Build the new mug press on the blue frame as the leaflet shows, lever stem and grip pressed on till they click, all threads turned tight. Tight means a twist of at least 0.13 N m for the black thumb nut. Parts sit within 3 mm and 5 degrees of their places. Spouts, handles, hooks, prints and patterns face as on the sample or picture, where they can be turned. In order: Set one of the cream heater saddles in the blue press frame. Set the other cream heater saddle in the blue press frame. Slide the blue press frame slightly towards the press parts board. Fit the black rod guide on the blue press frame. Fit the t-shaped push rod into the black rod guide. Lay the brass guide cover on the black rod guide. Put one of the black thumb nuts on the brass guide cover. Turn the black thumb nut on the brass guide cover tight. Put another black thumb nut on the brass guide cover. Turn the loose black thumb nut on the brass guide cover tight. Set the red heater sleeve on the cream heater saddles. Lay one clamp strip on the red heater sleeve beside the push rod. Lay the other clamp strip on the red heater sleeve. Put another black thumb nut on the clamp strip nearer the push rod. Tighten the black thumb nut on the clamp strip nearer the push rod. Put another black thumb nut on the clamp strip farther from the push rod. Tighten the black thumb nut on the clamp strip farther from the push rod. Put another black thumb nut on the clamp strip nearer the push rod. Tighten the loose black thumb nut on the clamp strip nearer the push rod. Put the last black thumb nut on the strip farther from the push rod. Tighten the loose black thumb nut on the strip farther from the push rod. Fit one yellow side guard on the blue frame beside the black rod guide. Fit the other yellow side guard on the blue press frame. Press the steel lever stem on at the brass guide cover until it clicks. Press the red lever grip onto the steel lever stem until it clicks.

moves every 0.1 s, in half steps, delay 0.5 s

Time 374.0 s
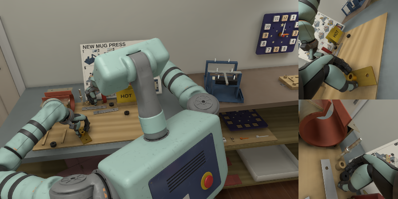C532 R421663506500600500433500574029t513519604i518560605m504560605e508598474 L423661444500600500456500410027t512480605i518440605m504441605e387631356

Rm500495500 Lt500499500i500503500m500503500
Rt500507498i500494498m500499499 Lt501494498i500503499m500501499
Rt501514497i500491498m500499499 Lt501488496i500506498m500502498
Rt500512498i500493499m500500499 Lt502483494i499508497m500503498
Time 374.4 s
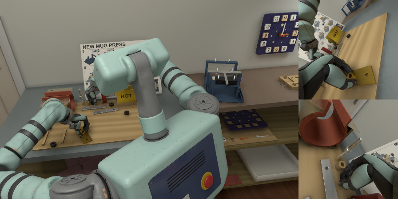C532 R421663506500600500433500574020t513522605i518555606m504554605e508598474 L423661444500600500456500410016t512474605i518445605m504446605e387631356

Rt501511497i500493498m500498498 Lm500504498
Rt501511497i499492497m500497498 Lt501488496
Ri499491497 Lt501490497i500507498m500503499
Rt502512497m500497499
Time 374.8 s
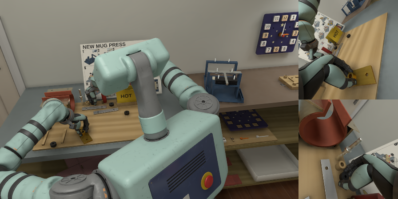C532 R421663506500600500433500574019t513521605i518553605m504552606e508598474 L423661444500600500456500410014t512473605i518446605m503448605e387631356

hold
hold
hold
Rt502513497i499490497
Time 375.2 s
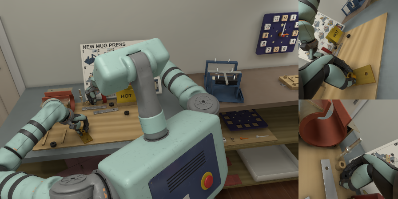C532 R421663506500600500433500574018t512523604i518554605m503552605e508598474 L423662444500600500456500410012t512471604i517446605m503448605e387631356

hold
hold
R503474497t501514496 L501474498
R503446493500498500500i500489497m500496499 L503450497500496500500
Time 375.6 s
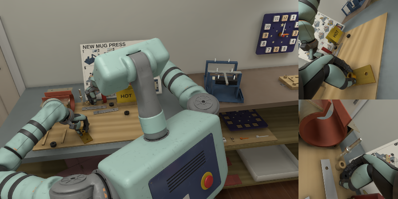C532 R421663506500600500433500574018t513523604i518554606m503552605e508598474 L423661444500600500456500410012t512472604i518446605m503448605e387631356

R511424476500492500500 L507426494500486500500m501504499
R518414460500486500500t502514496 L509412489500472500500t501488496i499508497
R527418442500480500500t502515496i499488496 L514418484502460501500t501487496i499509497m501505498
R531430428500476500500 L517432482502450501500t502486495i499510497m500505498
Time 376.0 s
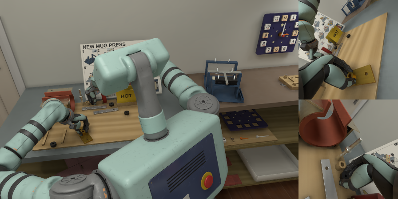C532 R421663506500600500433500574018t513523605i517554606m503552605e508598474 L423661444500600500456500410012t512472604i518446605m503448605e387631356

R534442421500476500500 L517444482500446500500
R536448417498476499500 L517450482500448500500
R537450414499476497500 L521452479501448498500
R536452413499480497500 L524450476501448498500
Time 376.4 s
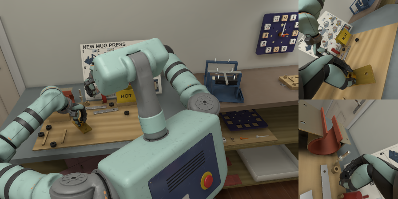C532 R423647500500600500428500569017t512523604i518554606m503552605e513589473 L424645443500600500470500405012t512472604i518446605m504448605e385621357

R531452422498486499500 L524442476498458499500
R527454437498492499500 L522440477498470499500e518442508
R517472464 L514462484500484500500
R506490487
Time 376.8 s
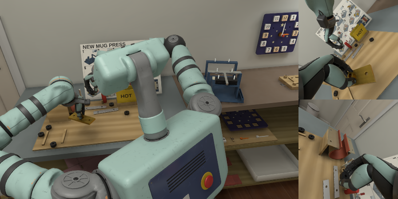C532 R430635483500600501416499555017t512523604i517553606m503552605e523579473 L428634439500600501510501400012t513471604i518446605m503448605e385606357

hold
L500496500
hold
hold
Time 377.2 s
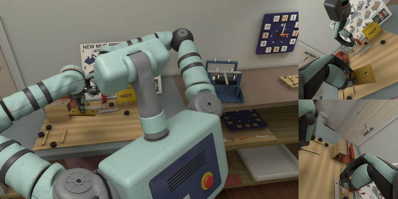C532 R437625468500600501412500547017t512523604i517553606m503552605e530572471 L433623434500600500537500407012t513471604i518446605m503448605e389591358

R502496496 L503494497
R502496496 L503494497
hold
hold
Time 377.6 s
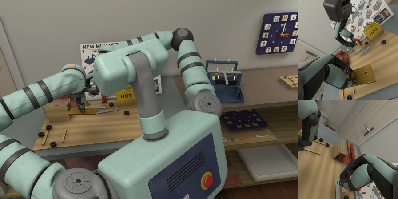C532 R436625467500600500412500547017t512523604i517553606m503552605e530572471 L432623434500600500538500407012t513471604i518446605m503448605e390590359

hold
Lt501487496 B498493496
B493482489
B488469482
B484459476
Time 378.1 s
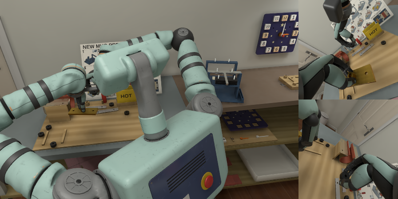C532 R437625467500600500412500547017t512523604i517553606m503552605e530572471 L433623434500600500538500407012t513471604i518446605m503448605e390589359

B481451471
B479446467
B478444466
B478445467
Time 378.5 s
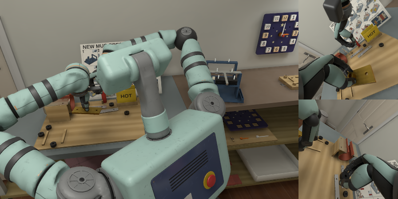C532 R443625470501600500413501549017t512523604i517553606m503552605e536572472 L438623437501600501536500407012t513472604i518446605m503448605e394589362

B480449470
B483457474
B487466480
B492478487
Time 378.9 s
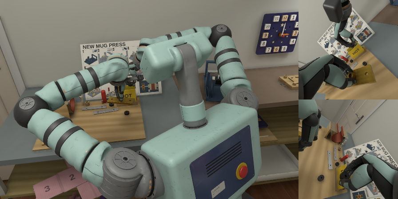C532 R480625486500600500418500557017t512523604i517553606m503552605e568572478 L472622453500600500527500404012t513472604i518446605m503448605e417589381

B497490494
B502493495
B507485491
B512472484
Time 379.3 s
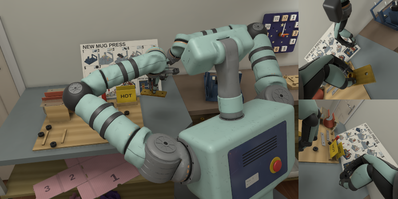C532 R514625497500600500423500564017t512523604i517553606m503552605e603572481 L504622464500600500518500402012t513472604i518446605m503448605e443589398

B516461477
L518496508 B519452472
R506498501 B521446468
B522443467
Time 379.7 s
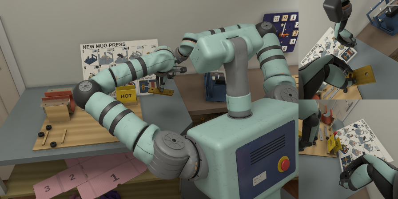C532 R521625499501600500424501566017t512523604i517553606m503552605e612572482 L509623467501600501516500401012t513472604i518446605m503448605e451590403

B522444467
B520448469
B518455472
B514463478
